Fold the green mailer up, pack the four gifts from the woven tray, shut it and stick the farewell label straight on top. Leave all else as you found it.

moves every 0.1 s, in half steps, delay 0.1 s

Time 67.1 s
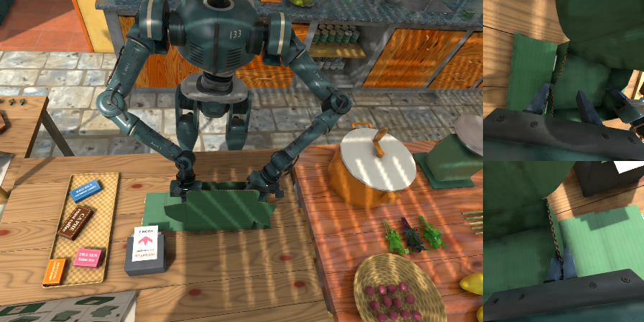C554 R478748364503586450400501494002e414671422 L536734372462588472409459496051e608664439

L498514499501500474500
L498516499499500477500
L500516497498500479500
L501516496496500478500
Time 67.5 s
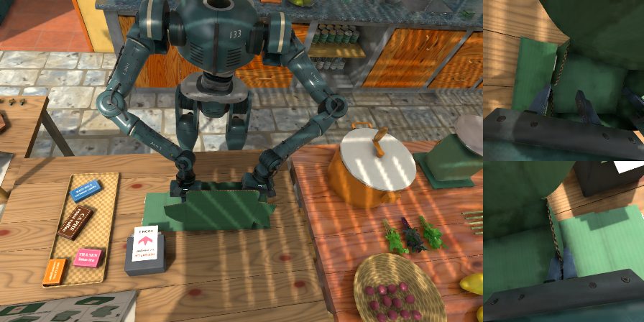C554 R478748364503586450400501494002e414671422 L535736372479594472403476496048e603664433

L502518497496498478497
L505528496494498478500
L508536496489500477495
L510538497489500485500
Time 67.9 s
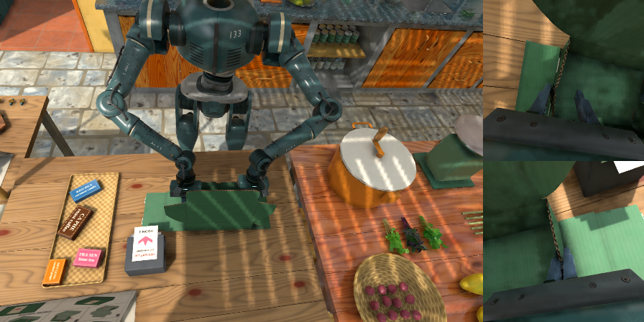C554 R478748364503586450400501494002e414671422 L536740371494595469400492495045e597666430

L510532497491500491496
L510522497495500497500
L507512497498500499476
L510508497
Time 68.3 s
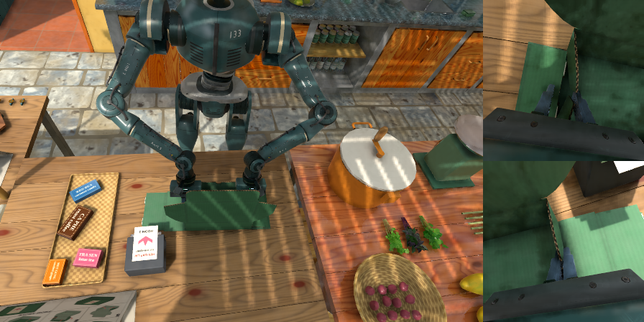C554 R478748364503586450400501494002e414671422 L537746371502593462400500496035e595669430

L508506499500500503471
L510506500
L513506499
L513504499501498498500
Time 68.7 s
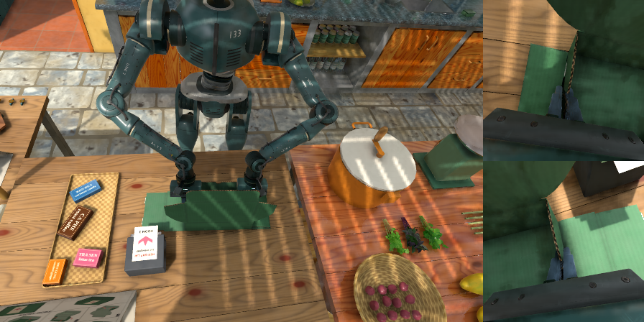C554 R478748364503586450400501494003e414671422 L538745371502593462400500496003e596668430

L513502499501498496500
L510502500501500496500
hold
hold
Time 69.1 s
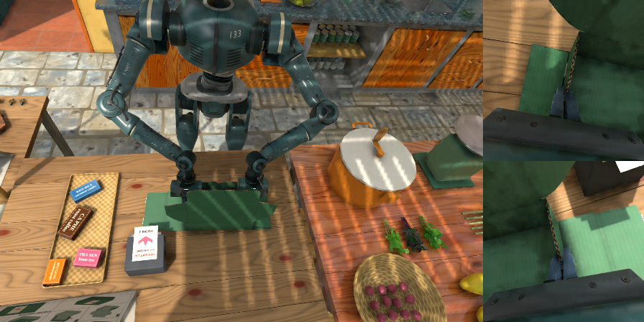C554 R479748364503586450400501495002e414671421 L539745370503593462400501495003e596668430

L504502505501500498514
L502494511501500498511e504490498
L501460516503500502500
L502424514505500506500
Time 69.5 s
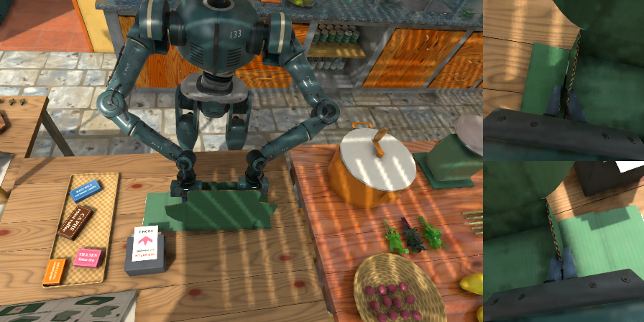C554 R479748364503586450400501494002e414671421 L540744372503593463400501495014e597667430

L506410509507500507500
L509416504507500507500
L522436501506500509500
L538456498506500509500
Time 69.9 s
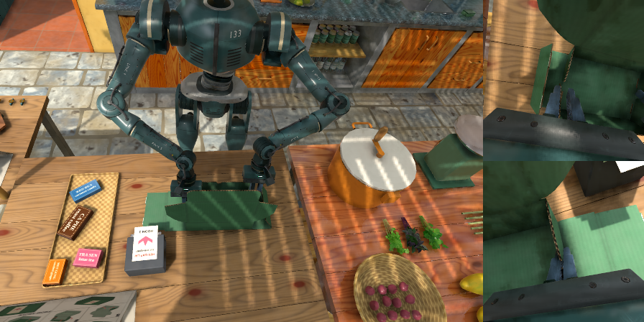C554 R479748364503586450400501494002e414671421 L541726374498594466400496495014e603660432

L563474494507500507500
L583486493506500509500e546472543
L593498493507500510500e545474547
L595508494507500510500e538482547
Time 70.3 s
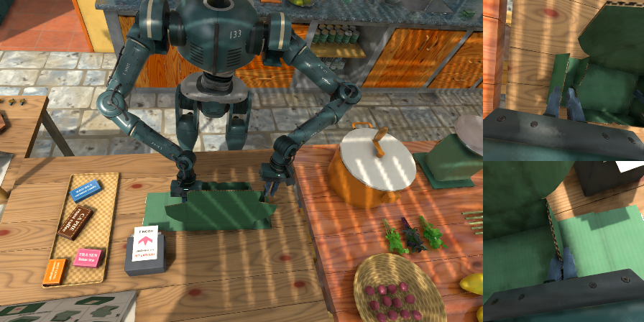C554 R479748364503586450400501494002e414671421 L556721373492595470401490495014e612654439

L594518499507498510500
L594528503507498510500
L591532506506500509500
L584532506506500509500
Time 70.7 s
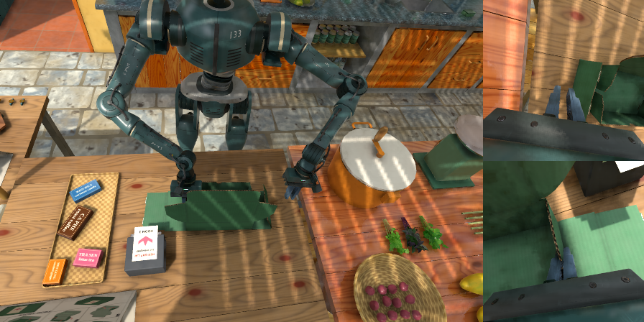C554 R479748364503586450400500495002e414671421 L576725373484596476402482493014e619651449

L554520504
hold
L501500498500500500500
hold
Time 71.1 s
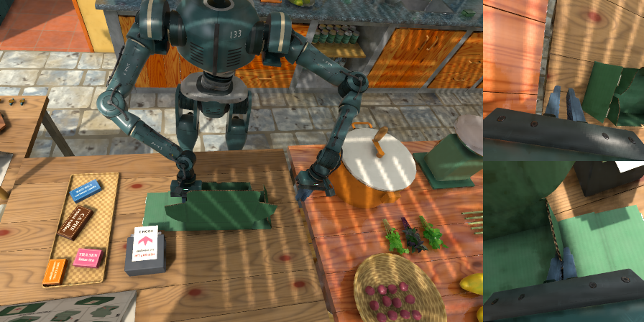C554 R479748364503586450400500495002e414671421 L586729374481596478402479493014e621652453

hold
R496506499501502498500 L474532501498498513493
R494506501500502493500 L450560504494498525500
R494506501501502488500 L435570505493498530500
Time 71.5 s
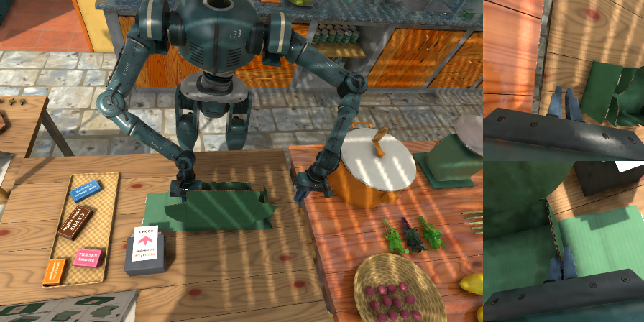C554 R478748364504586450400502495002e414671422 L582733374475594477404473493004e621653453

R496506499502502487500 L430560502492498531500
R496506499502502487500 L422546498492498531500e483536490
R496506499502500487500e483498507 L425532495495498528500
R496506499501500488500 L451518497497498518500
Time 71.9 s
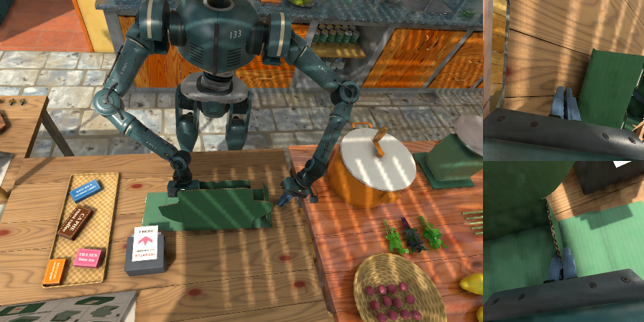C554 R478748364512586450401511495002e410672423 L567744375455585471413452494003e618661452

hold
R497508500502502497500 L498500499499500502500
hold
L500500500
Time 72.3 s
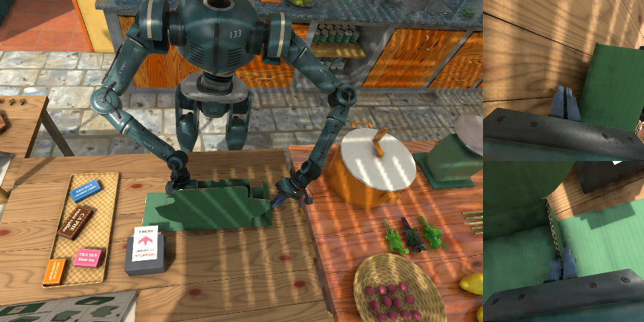C554 R478748364515585450401515495002e409671424 L563746374451582470415447494003e616664451

hold
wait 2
L480502498500500503500
L464500496500500507500
R497506500501500506500 L465494497500500507500
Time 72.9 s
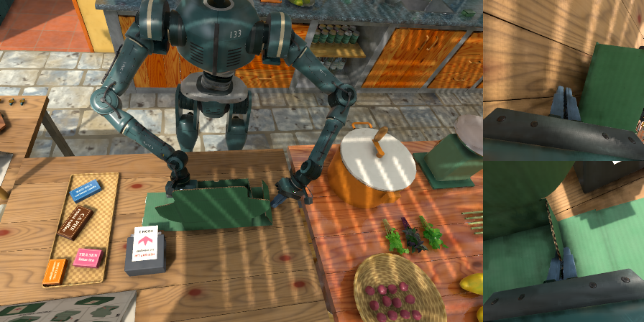C554 R478748364515586451401515495002e409671424 L562746374450582470416446494003e616664450

R497506500500500510500 L482486497498500506500
R502506501501500513500 L485488497
R502506501500502514500 L484494498500500500513
R502506501498502516500 L481498499
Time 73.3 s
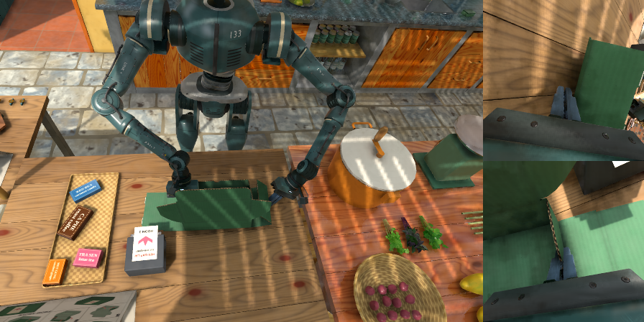C554 R478748364511586450401510495002e410671423 L557744374447579470418443494002e615665450

R500506500500502514500 L481500499502500501522
R500508500500502510500 L480494498
L480486498500500500505
L478476496
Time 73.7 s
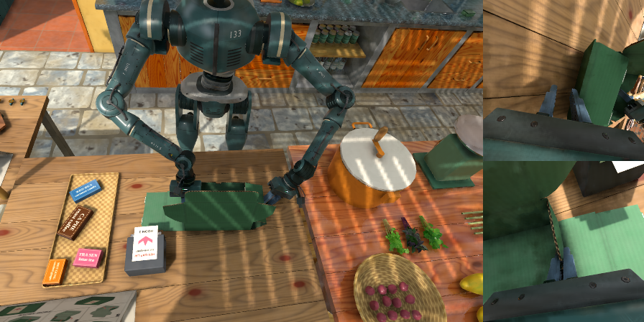C554 R478748364503586450400501495002e414671422 L553743374447579470418443494026e614665449

L478472496
L482468497
R499508502 L488468499
L488468499
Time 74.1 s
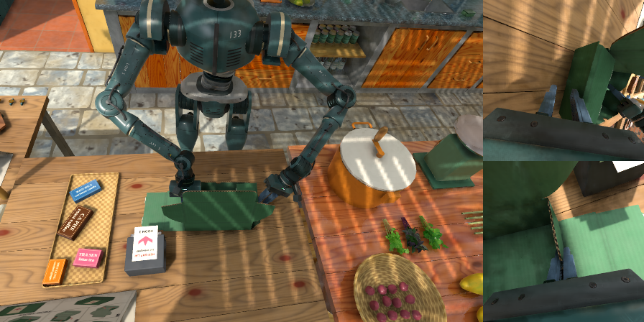C554 R478748364505586450400503495002e413671422 L549738373447580470418443494027e615663448

L486472500500500500515
L478482499
L472494497500502503524
L468500497
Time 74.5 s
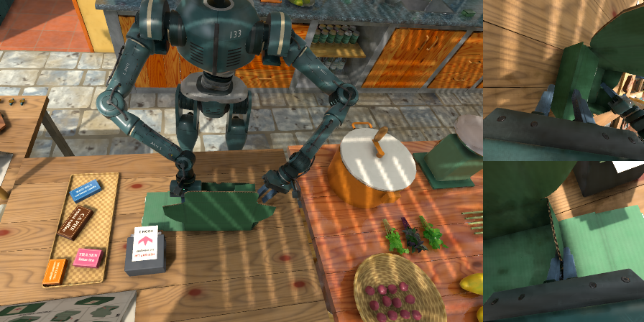C554 R478748364503586450400501496002e414671422 L546732373447579470418443494039e615661447

L465498497500500500508
L467498498
L472500497e490498483
L482502497
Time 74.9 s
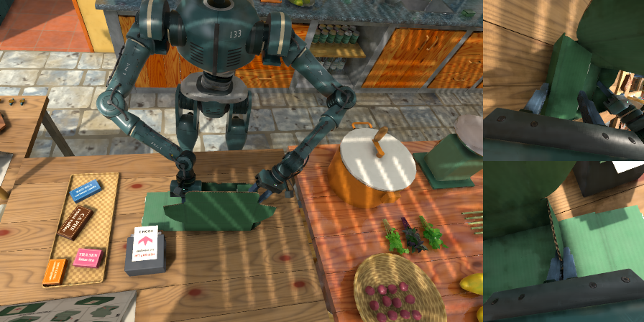C554 R478748364503586450400501496002e414671422 L539731373447579470418443494057e613662444

hold
hold
L500500500
L498500499501500498494
